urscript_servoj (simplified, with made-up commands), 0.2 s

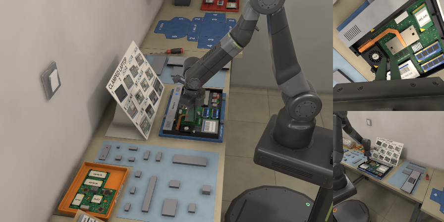R joints -27 32 105 0 43 -142, 438 124 865, 0 0 -100, -19 -98 0, 7. Torso joints 416. Base. Camera -28 1139 1744, 40 -69 -60, -87 -48 -2
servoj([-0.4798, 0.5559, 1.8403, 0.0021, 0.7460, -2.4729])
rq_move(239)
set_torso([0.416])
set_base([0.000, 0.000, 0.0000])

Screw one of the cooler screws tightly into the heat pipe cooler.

servoj([-0.4363, 0.5781, 1.8012, 0.0009, 0.7643, -2.8122])
rq_move(244)
set_base([0.000, 0.000, -0.0003])
